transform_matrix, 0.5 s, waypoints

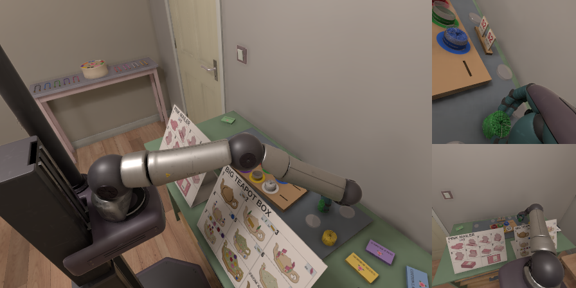R 719 -219 45, 0 0 -100, 76 65 0, 38, tips 15 21 124, 24 74 125, 6 74 125, -10 40 65, -21 39 59. Base. Camera 113 -509 816, 36 70 -62, 86 -50 -7
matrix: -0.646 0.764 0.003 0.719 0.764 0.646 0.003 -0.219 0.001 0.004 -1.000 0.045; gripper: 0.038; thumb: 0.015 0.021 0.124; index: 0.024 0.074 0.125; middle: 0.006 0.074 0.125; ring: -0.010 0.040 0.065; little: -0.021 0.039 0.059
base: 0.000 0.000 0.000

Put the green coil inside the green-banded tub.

matrix: -0.649 0.761 -0.003 0.717 0.761 0.649 0.002 -0.212 0.004 -0.001 -1.000 0.070; gripper: 0.022; thumb: 0.015 0.028 0.123; index: 0.023 0.069 0.124; middle: 0.007 0.069 0.124; ring: -0.010 0.040 0.060; little: -0.020 0.040 0.055
